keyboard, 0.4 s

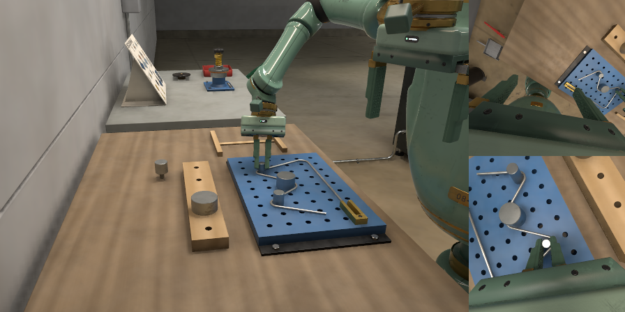R 71 396 906, -4 89 -46, -100 -1 6, 15. L 237 155 507, 0 100 0, -53 0 85, 110. Base. Camera 436, 0 38 92, 100 0 0

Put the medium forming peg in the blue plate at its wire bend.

R> a1 r1 z13
